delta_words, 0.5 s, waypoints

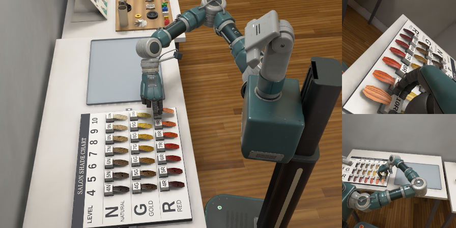R -55 1013 984, 0 100 0, 10 0 -99, 23, tips 15 28 124, 23 67 125, 6 67 125, -10 43 56, -22 42 51. Base. Camera 1070, 0 73 69, 100 0 0

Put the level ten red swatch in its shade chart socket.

R right 2 down 10 away 1 tipaway 0 close 14t501514496i499493498m500494498r500500500l500500500 B500500500
